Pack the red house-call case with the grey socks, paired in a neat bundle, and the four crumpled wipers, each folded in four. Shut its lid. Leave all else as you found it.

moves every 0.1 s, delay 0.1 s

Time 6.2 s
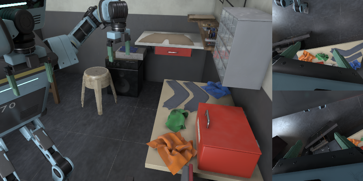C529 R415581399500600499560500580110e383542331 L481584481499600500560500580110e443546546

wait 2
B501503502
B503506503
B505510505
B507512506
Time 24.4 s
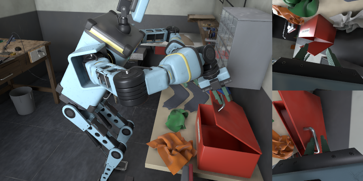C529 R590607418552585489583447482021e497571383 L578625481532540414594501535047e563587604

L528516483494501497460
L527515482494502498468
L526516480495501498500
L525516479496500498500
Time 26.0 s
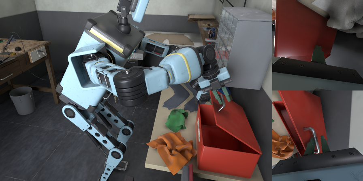C529 R590607418552585489583447482021e497571383 L605643455531525408595500532000e564610576

R499500492 L497500488
R499500492 L496500487
R499500495 L496500490
hold
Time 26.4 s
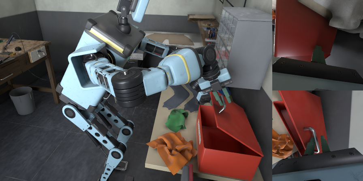C529 R589607415552585489583447482021e496571382 L605643452531525408595500532000e564610573

hold
hold
L494497502
L491492508
L490486514500500500500
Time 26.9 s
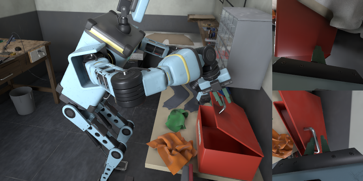C529 R589607415552585489583447482021e496571382 L603642452530525408595500531000e564610576

L489482517500498500500e502490523
L487478510499496499500e502491515
L485474500498495499500e501495506
L484473495498494500500
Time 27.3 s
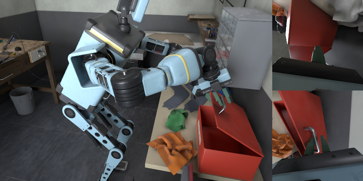C529 R589607415552585489583447482021e495571382 L598633457534524409594500535000e565607582

L485473494498493500500
L487477489499494499500
L489480482499495499500
L491483476498495499500
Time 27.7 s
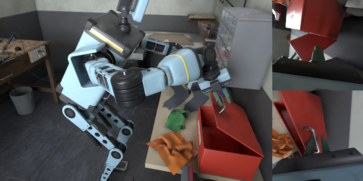C529 R589607415552585489583447482021e496571382 L592623454543522412590500544000e565606578

L493487475499495500500
L495488483e501493481
L498486494e502489493
L500491500e501494499
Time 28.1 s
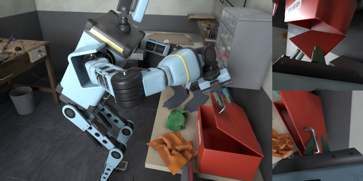C529 R589607415552585489583447482021e496571382 L590617445548521415587500549000e565604570

L500495500499500499500e501497500
hold
hold
R496493501
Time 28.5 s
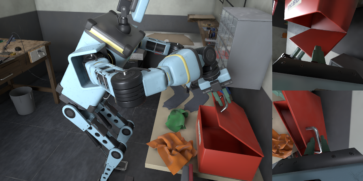C529 R589607415552585489583447482021e496571382 L590615445548520415587500549000e565603570

R490486502
R481484501499500497500
R474487498498501494500
R469493496498501492500
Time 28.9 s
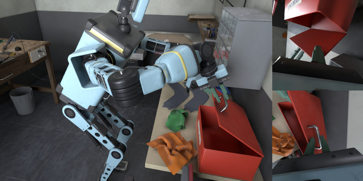C529 R583601415555583488581444483021e489571379 L590615445548520414587500549000e565603570

R468499495498500490500
R473507494498500488500e461510486
R479515493497500487500
R484524492497500486500
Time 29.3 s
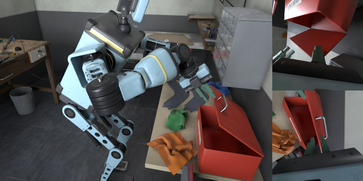C529 R571602413568572485570431484021e473575373 L590615445548520415587500549000e565603570

R489529492497500486500
R497528492498500487500
R505523492498499488500
R518518492498499492500
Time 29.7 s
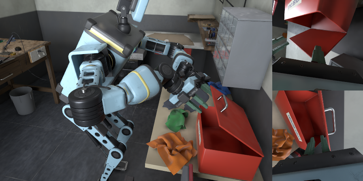C529 R568613410580557482555418488021e464583371 L589615445548520414587500549000e565603570

R528512493499500495500
R527508495500500497500
R519504496500500498500
R512498497499500498500
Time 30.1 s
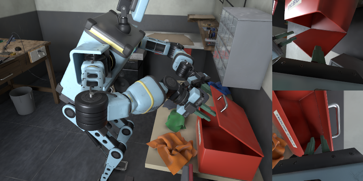C529 R578618407584550481549414489021e470585372 L589615445548520414587500549000e565603570

R509492499
R509487498500500498500
R510485498500500498500e506492501
R509487498499500498500
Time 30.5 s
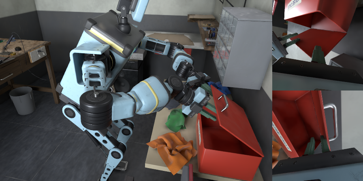C529 R582615406586548481547412490021e473583373 L590615445548520414587500549000e565603570

R507490499
hold
R501498500
R500499500
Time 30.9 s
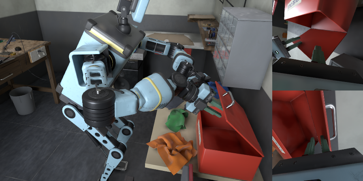C529 R585612405586547481546412491020e474582373 L590615445548520414587500549000e565603570

hold
L499501502500500500540
R503496499500500499500 L495502510500500500540
R506493499500500498500 L489504521500500500540
R510490498500500498500 L483507533500500500535
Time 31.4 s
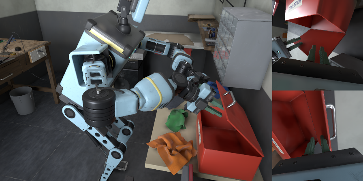C529 R586610405587546481545411491021e474582373 L587616450548520415587500549029e565605574

R513487498500500498500 L481509541500500501500
R515487497499500497500 L487511542502496505500e496503537
R515488497499500497500 L495510540504492509500e497496528
R515489497 L500509537505490512500e498492524
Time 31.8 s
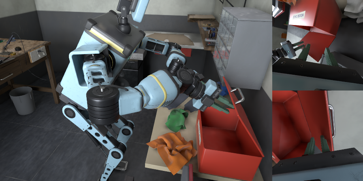C529 R592605404588543481542410491021e478580374 L582620467551526418584504554050e564607589

R515489497500500498500 L503510537505489514500e499490523
R516489497499500497500 L504510537505489514500e498489521
R517491496499500497500 L503510537506489514500e497491521
R517491496 L503509538506488514500e497490520
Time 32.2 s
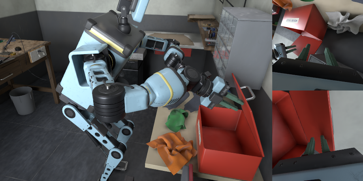C529 R599601402590540480539408492021e483579375 L583624483556543429572516567050e563603599

R517493496500500498500 L503510538506488514500e496491520
R518493496500500497500 L503509537505489514500e495490520
R518494497499501497500 L502509536505489513500e495490519
R518496497499501497500 L501510537506489514500e494491519
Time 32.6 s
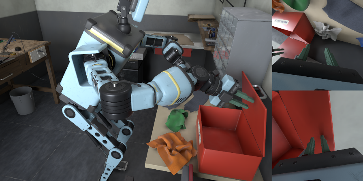C529 R606598401591537480536407492021e488579377 L584628500557559443556523580050e561599608

R518496496500500497500 L501509537506489514500e493492519
R518497496 L502508537505488514500e493491519
R517499496500500499500 L502509538506488514500e493490519
R514499497 L503511539506489514500
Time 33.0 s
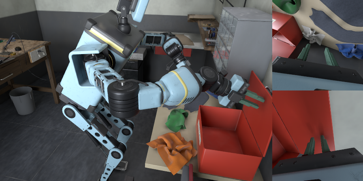C529 R614597399592534480533406492021e493579380 L585632516551575459536525590050e558595616

R510499498 L505513540505489513500
L508516542506488514500
R501500500 L510517543506489514500
L511517543505489513500e487496519
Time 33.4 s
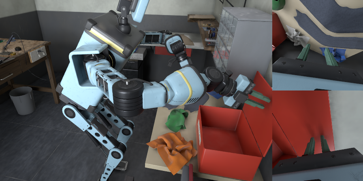C529 R617596398592534480533406493021e495579381 L588638534540587473515523596050e552594625

L511517543505489513500e488494517
L510516543506489514500
L510516543506488514500
L510517542506488514500
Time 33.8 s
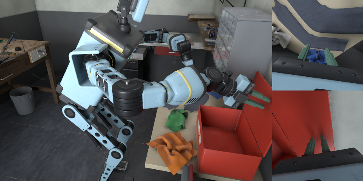C529 R617596398592534480533406493021e495579381 L593645553525596486494516599050e548593631

L510517543506489514500
L509516543505489514500
L509515541505489513500
L507512532504491510500
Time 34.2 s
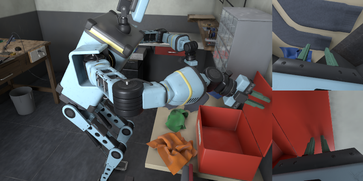C529 R617596398592534480533406493021e495579381 L597652571506600497476505597050e546594634

L505508522503494507500
L502504511502497503500
hold
L500500500
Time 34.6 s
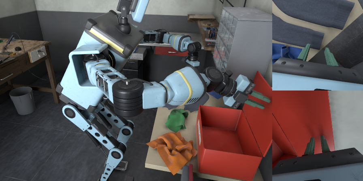C529 R617596398592534480533406493021e495579381 L598655577500600500470500595050e545594634

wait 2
R497500501 L500500500
R493500502
R489500502
R488500502
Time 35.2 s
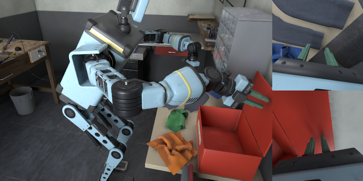C529 R615596399592534480533406493021e493579380 L598655577500600500470500595050e545594634

R490501502
R493501501
R496500501
hold
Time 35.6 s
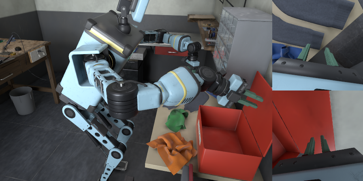C529 R611596400592534480533406493021e491579379 L598655577500600500470500595050e545594634

R500500500
hold
R499501500499499500529
R493502504498497503500
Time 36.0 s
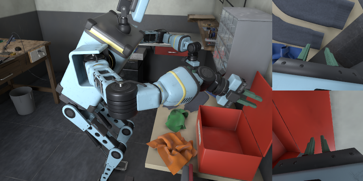C529 R611596400592534480533406493031e490579378 L598655577500600500470500595050e545594634

R486504509498495506500
R479506514497493509500
R473508517496491512500
R470509518495490513500
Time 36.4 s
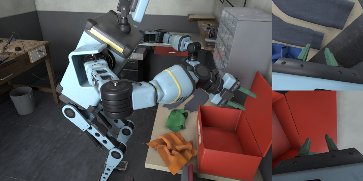C529 R602599405589545487545411501050e485577377 L598655577500600500470500595050e545594634

R470509519495490514500e487489497
R470509519495489514500 Le501497499
R470508519495489513500
R471510520495490513500
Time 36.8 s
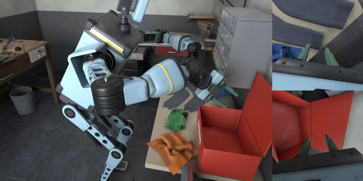C529 R589603414579561497560422516050e480573375 L598654577500600500470500595050e545593634

R474513523495490514500
R480515530495490514500
R484517535496490514500
R486519537496489514500
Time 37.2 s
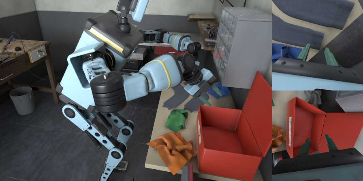C529 R580609426565576503571437531050e484571377 L598655577500600500470500595050e545594634

R486519536495489513500
R485519537495490513500
R485519537495490514500e528490516
R485519536496490514500e528489518
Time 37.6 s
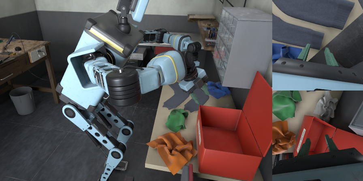C529 R573617442548587506576455546050e495568382 L598655577500600500470500595050e545594634

R486518536496490513500e528494518
R490519537496490512500e533499523
R494522537495490513500e536501527
R502524537496491512500e538502533
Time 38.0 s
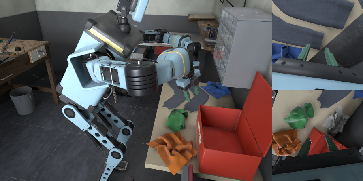C529 R569626458530595506575473560050e509567392 L598655577500600500470500595050e545594634

R509527537496491511500e538507536
R512528537496491511500e538510541
R512527537496491511500e535512543
R512527537497492511500e531513545
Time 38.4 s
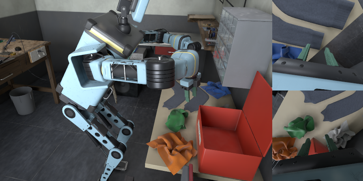C529 R574637474512599503570490571050e525570409 L598654577500600500470500595050e545594634

R512528536497492510500e528518546
R512532531497494507500e521521540
R512535524499497503500
R510530516500499501500
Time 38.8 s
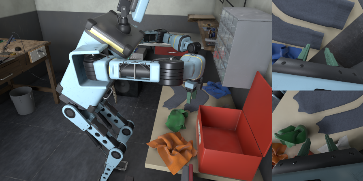C529 R579651487501600500564500577050e535579427 L598654577500600500470500595050e545593634

R507524509
R504511504
hold
hold
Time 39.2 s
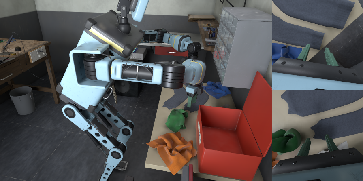C529 R581657490500600500564500577050e536583430 L598655577500600500470500595050e545594634

hold
R501504500 L500505500
R500509500 L499511500
R499513499 L499516501
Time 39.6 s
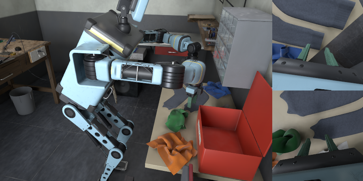C529 R581659489500600500564500577050e536584430 L598657577500600500470500595050e545594634

R499515499 L499519501
R499517499 L499521500
R499517499 L498521500
R499514499 L499516500
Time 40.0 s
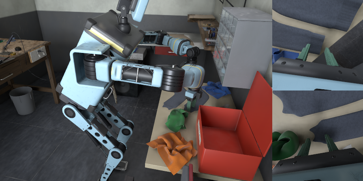C529 R581666489500600500564500577050e536588431 L597665577500600500470500595050e545598633

R499510500 L499511501
R499507499 L500506500
hold
hold
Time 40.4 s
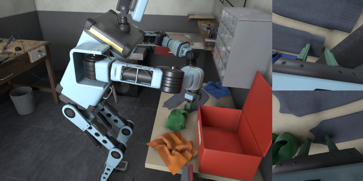C529 R581667489501600501564499577050e536589430 L597668577501600499470501595050e545599633

R499505499 L500503501
R499503499 L500502501501500501500
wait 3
R500503500499499501460 L500503500501500500460
R500503500499499501460 L500503500501500500460
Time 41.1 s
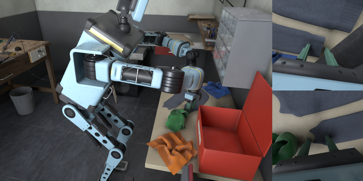C529 R581667489501600500564499577050e536589430 L597668577500600499470501595050e545599633

R499503500499500501460 L499502501501500501460
L499503502501500501490
L500503502500500500491
L500503501500500500493
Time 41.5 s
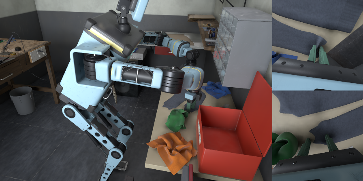C529 R581667489501600500564499577046e536589431 L597667577500600500470500596020e545599633

R500503499499500501490 L499503501501500501491
R500503498499500501490 L499503501501500501495
R499503498499500500490
R499503498499500500492
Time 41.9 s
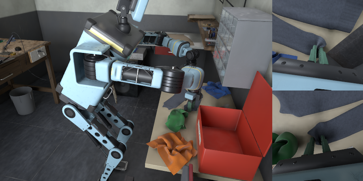C529 R581667489501600500563499577012e536589431 L597667577500600499471501596004e545599633

R499503498500500501494
hold
hold
hold
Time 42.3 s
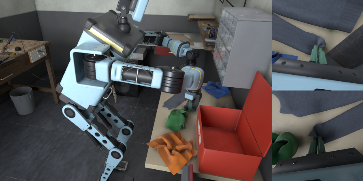C529 R581667489501600501563499578004e536589430 L597667577500600499471501596004e545599633

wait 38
R500499498 L499499502
R500495498 L499494502
R500489499 L500488501
R500484500 L500484500
R500482500 L500482500e501489502
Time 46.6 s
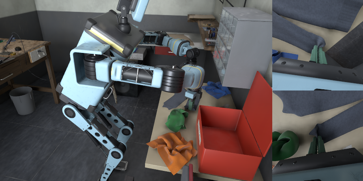C529 R581662489500600500563500577004e536586430 L597663577500600500470500596004e545597633

R499483499 L500483500e501489502
R500486499e500489499 L500486500e500495501
R500490500 L500491501
L500496501
